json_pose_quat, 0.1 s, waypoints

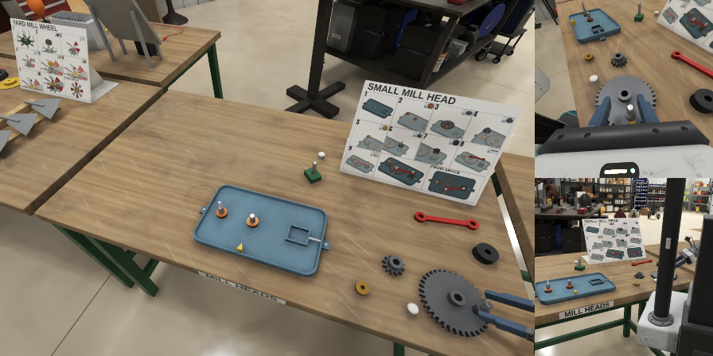R 456 170 67, -33 75 -57, 92 40 0, 46. Base. Head 65 49. Camera -44 221 669, 28 60 -75, 91 -42 0
{"arm": {"position": [0.456, 0.170, 0.067], "rotation": [0.386, -0.485, -0.742, -0.254], "gripper": 0.046}, "base": [0.000, 0.000, 0.000], "head": [1.139, 0.850]}

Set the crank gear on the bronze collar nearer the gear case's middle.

{"arm": {"position": [0.442, 0.201, 0.035], "rotation": [0.385, -0.487, -0.742, -0.255]}, "base": [0.000, 0.000, -0.001], "head": [1.130, 0.848]}
